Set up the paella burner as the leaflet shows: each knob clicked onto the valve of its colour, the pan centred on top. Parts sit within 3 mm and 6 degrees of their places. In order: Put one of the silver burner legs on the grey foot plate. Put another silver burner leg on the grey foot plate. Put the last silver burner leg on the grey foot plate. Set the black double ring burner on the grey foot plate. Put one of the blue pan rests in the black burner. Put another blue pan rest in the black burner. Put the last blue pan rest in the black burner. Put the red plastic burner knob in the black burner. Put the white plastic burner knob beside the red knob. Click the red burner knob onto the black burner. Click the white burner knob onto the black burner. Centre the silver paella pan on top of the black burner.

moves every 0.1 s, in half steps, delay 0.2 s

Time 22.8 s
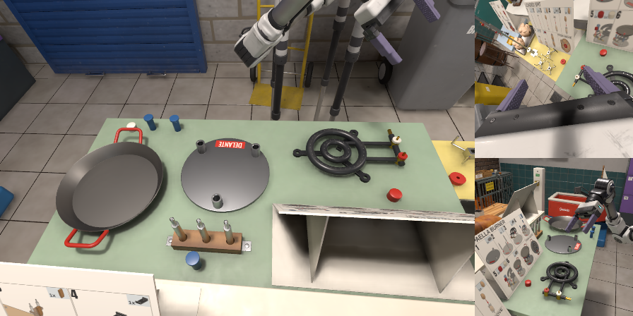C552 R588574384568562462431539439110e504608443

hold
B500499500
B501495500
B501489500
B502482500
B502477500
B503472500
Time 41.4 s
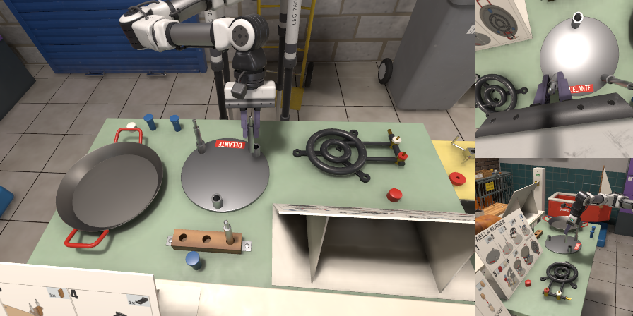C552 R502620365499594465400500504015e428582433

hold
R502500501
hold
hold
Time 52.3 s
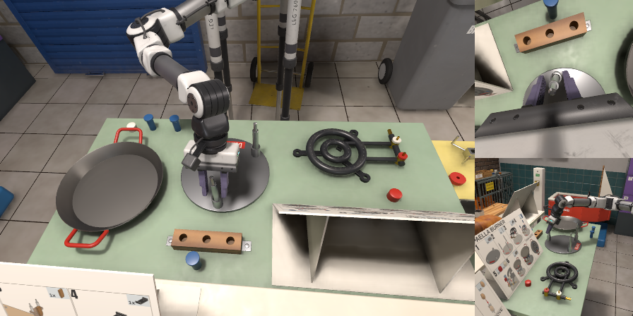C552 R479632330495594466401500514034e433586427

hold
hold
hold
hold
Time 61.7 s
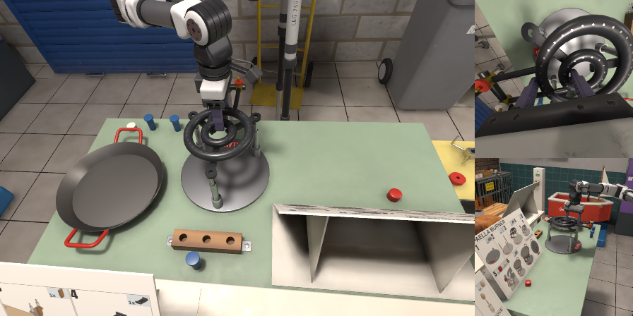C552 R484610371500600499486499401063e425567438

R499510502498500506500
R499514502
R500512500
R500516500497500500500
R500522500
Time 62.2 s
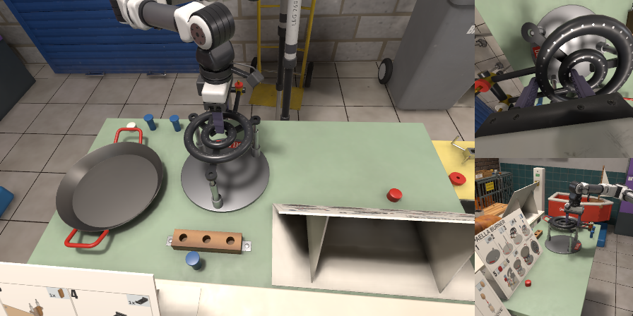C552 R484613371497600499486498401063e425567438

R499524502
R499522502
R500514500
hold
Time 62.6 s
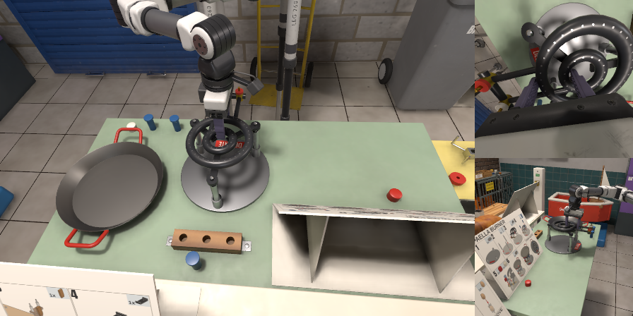C552 R484618371497600498486498401063e425570438

hold
hold
R500500500500500500513
hold
hold
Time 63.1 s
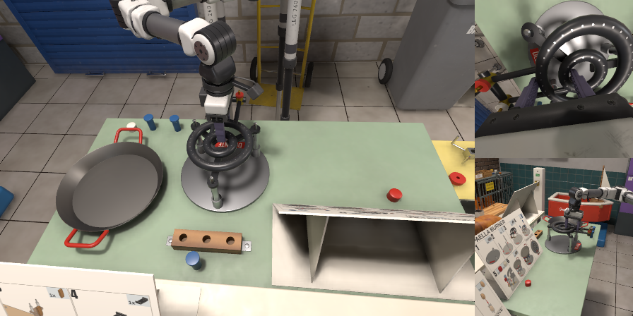C552 R484621371497600498486498401063e425571438

hold
hold
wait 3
R500478500
R500452500
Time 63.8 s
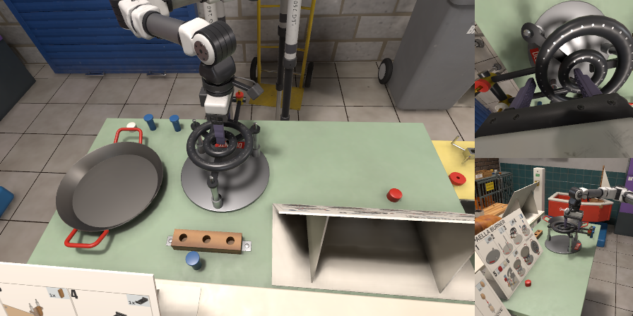C552 R484621371497600498486498401076e425571438

R498432490498504499500
R495430481497510500500e509450489
R492442457494520501500e513436487
R487456437492530501500
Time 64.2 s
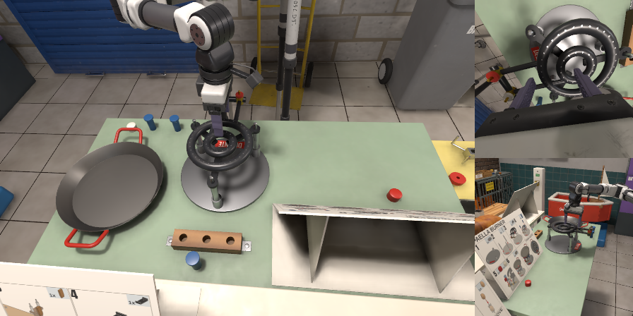C552 R484611370498600497485497401076e425567438

R482468425490538500500
R483470421488540498470
R483474421488538498500
R483476423490538497500
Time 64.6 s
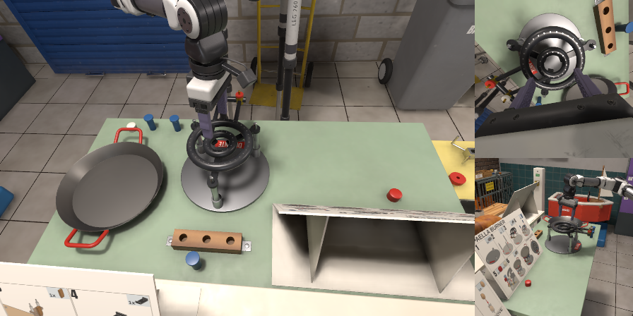C552 R481602355497600492461491408076e430556432

R485484425488538495500
R485492428488538495500
R485500430487538497500
R485508430488538495500
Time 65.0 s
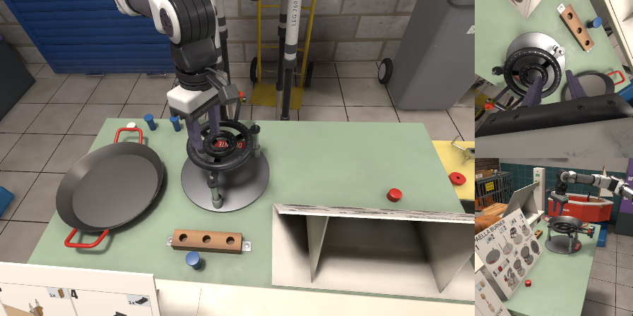C552 R478598340497599486438487423046e434555425

R487520432488538495500
R487528434488538493500
R486538439488538493500
R487546440488536493500
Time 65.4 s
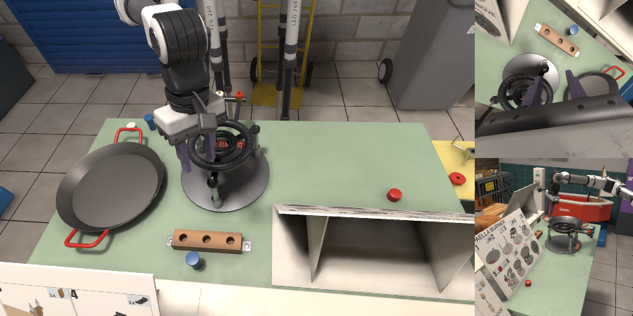C552 R476600328496598480421485441046e438556421

R489554441488536493500
R489558441488536493500
R488560443486538491500
R488560443488538490500
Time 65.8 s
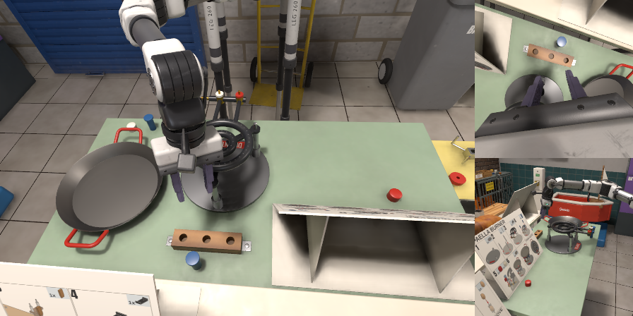C552 R473610316496596474408486464046e442561415

R489560444488536490500
R488560443488536490500
R489558447488534490500
R490552450488532490500
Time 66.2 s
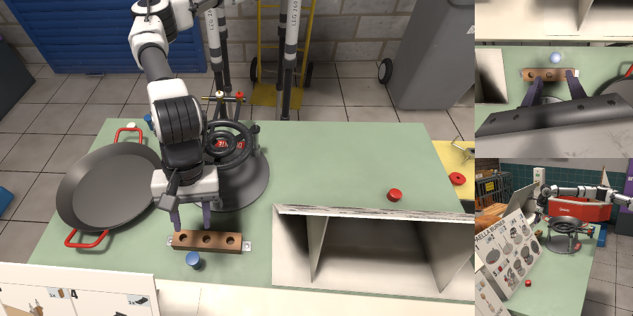C552 R471622304495594468401491490046e447569410

R492540460491524490500
R493528471492518494500
R497514485
R499506494498504499500
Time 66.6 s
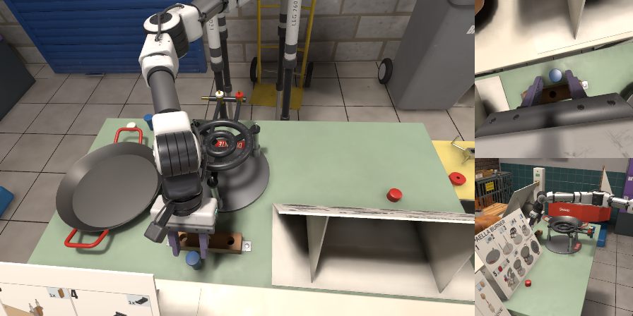C552 R469632295495593462401499511046e453575406

hold
hold
hold
R499516502
R497534503
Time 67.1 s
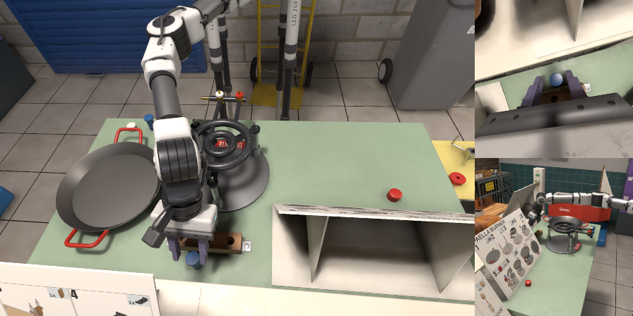C552 R469633293495592462401500514046e454577405

R499544504
R500538503
R500524503
hold
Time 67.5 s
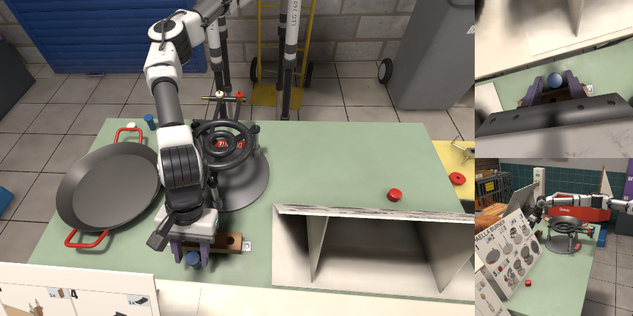C552 R469640294495592462401500513046e454580405

hold
R501498498500500500474
hold
hold
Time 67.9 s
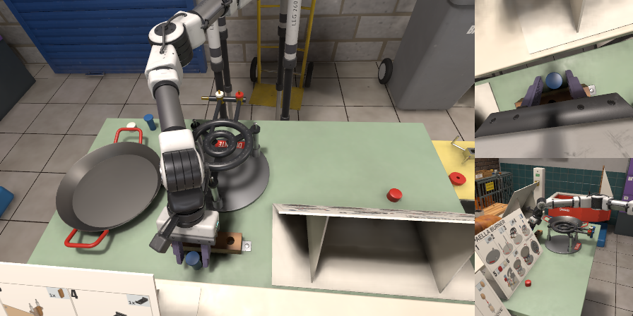C552 R468641294495592462401500514046e454581405

hold
hold
hold
hold
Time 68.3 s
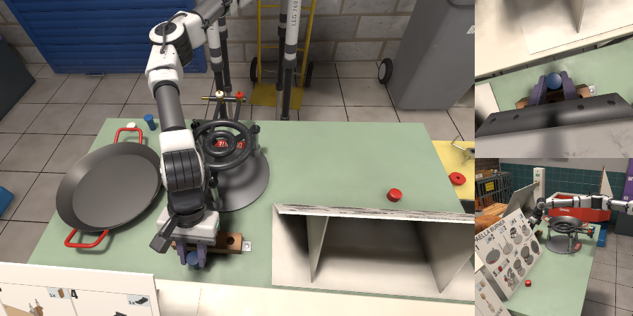C552 R469641294495592462401500514029e454581405

hold
R500478500
R499454502
R501426508
R503412515
R505398519
R508392522
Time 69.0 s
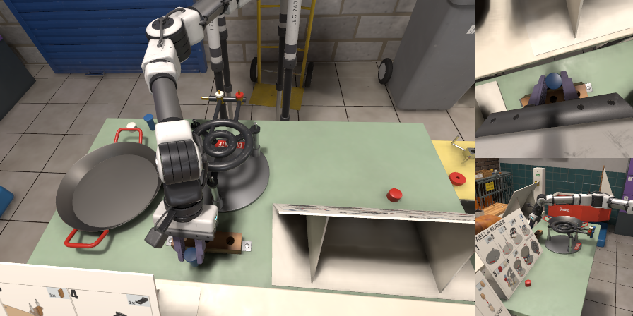C552 R469631295495592461401500514029e452574406

R508392528
R510396535e478454523
R514414556
R520434576
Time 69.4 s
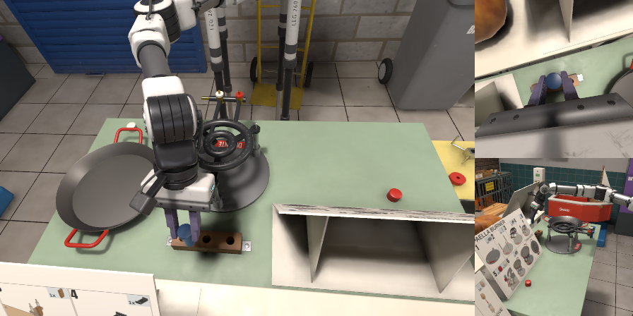C552 R470612299495592461401500513029e449566409

R526464594
R529488602
R529512602501500498500
R525524591
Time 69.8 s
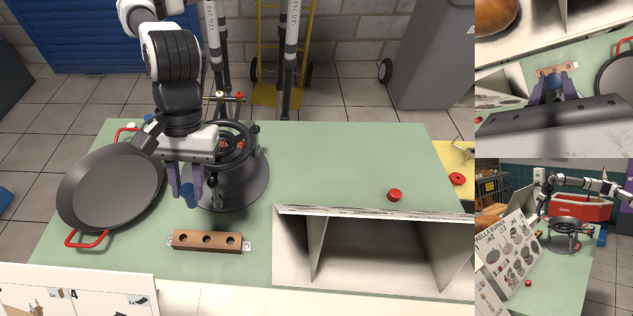C552 R473598313494592461401500513029e440559418

R519530571
R514526548
R508518525
hold
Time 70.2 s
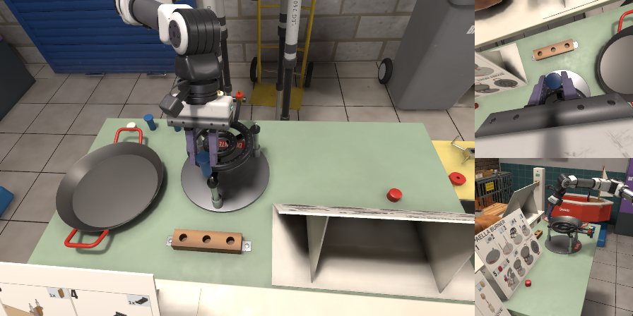C552 R478602332494592461401500514029e431560429

R502502501
hold
hold
hold
hold
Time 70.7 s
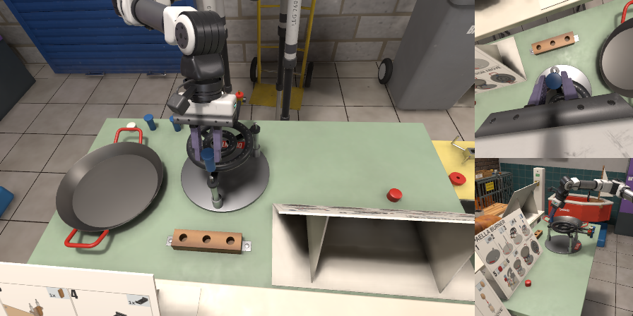C552 R479604335495592461401500514029e430561430

R499504489
R498510480
R497514479
R497516487
R499518494
R501520498
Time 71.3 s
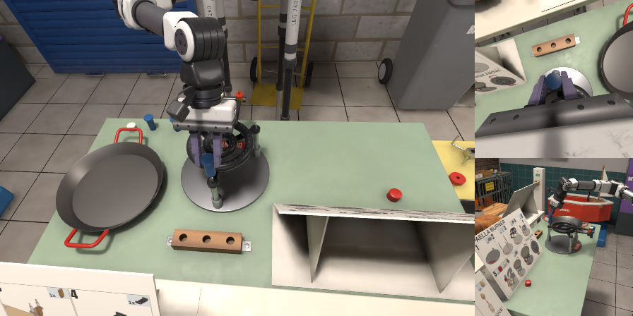C552 R479605332495592462401500513029e431562429

R501524498
R500526500
R500520500
hold
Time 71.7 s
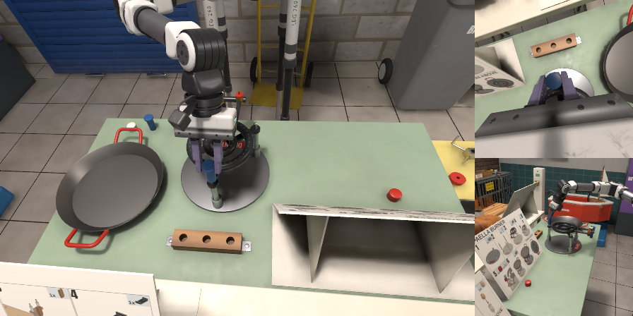C552 R479609331495592461401500513029e431564428

hold
R500500500500500500518
hold
hold
hold
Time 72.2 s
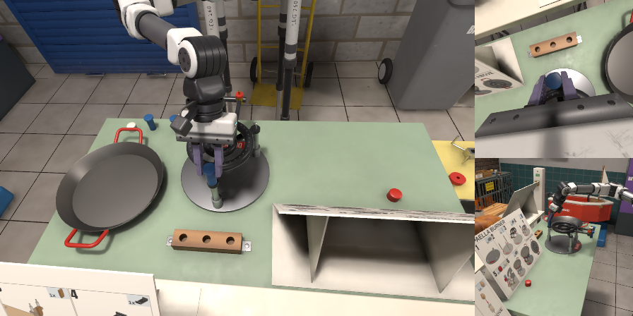C552 R479612331495592461401500514029e431565428

hold
hold
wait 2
R500478500
R497456503
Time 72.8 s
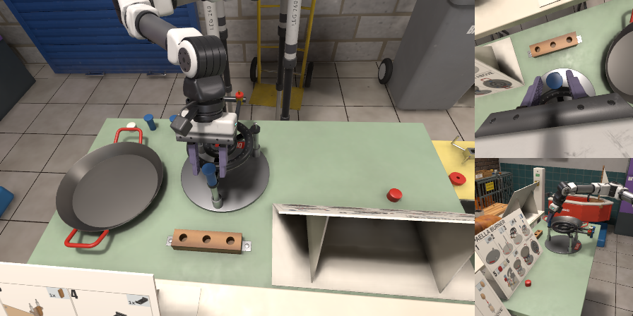C552 R479612331495592461401500514047e431565428

R484444513
R467452527501502498500e483482530
R443474549503506500500e468496554
R427498566504508498500
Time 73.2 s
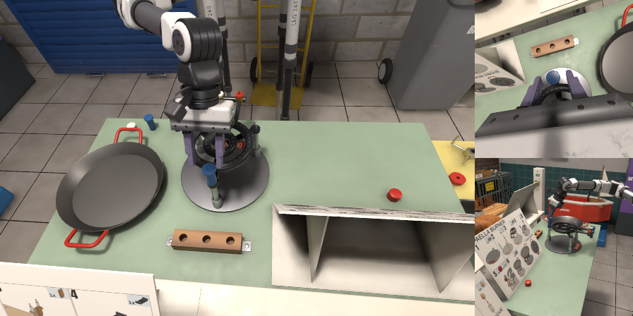C552 R477604333495592461401500514047e431561429

R416514579504508498500
R417518582504506498500
R424524585504506498500
R431530589506508499500
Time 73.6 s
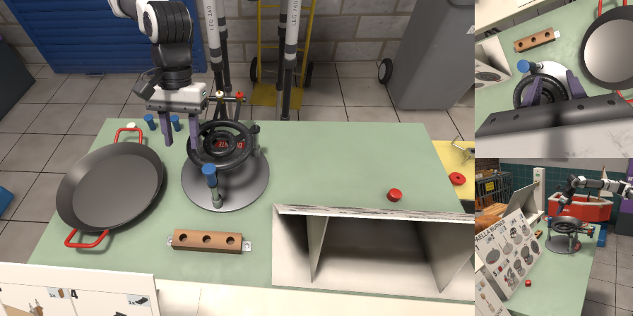C552 R462603346494593464402501519047e423562443

R443540593506508499500
R454546597506508499500
R467552600504508498500
R476556597504508498500
